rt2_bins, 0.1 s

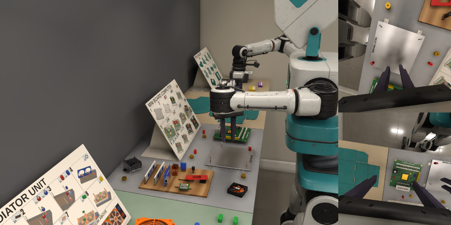R 370 -310 168, 0 0 -100, 0 100 0, 128. L 378 -46 75, -3 -10 -99, 90 44 -7, 32. Base. Camera 200 1303 722, 30 -88 -36, -95 -31 -3

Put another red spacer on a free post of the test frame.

0 128 128 128 128 128 128 0 144 133 127 133 130 162 191 128 128 128
